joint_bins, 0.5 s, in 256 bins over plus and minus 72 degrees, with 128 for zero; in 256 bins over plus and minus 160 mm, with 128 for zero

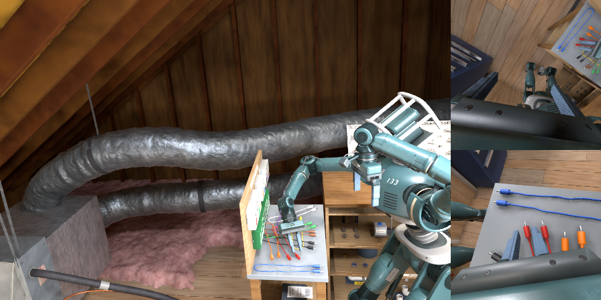R joints 80 45 -98 95 111 -51 -55, 471 -98 41, -2 58 -81, 100 4 0, 25. L joints 160 48 -118 98 -42 111 -132, 331 250 448, 0 0 -100, 0 -100 0, 110. Torso joints 376. Base. Camera 886 1316 1038, -10 -94 -32, -98 14 -11

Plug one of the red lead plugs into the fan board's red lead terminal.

125 126 129 124 129 127 123 57 128 128 128 128 128 128 128 255 128 128 128 128
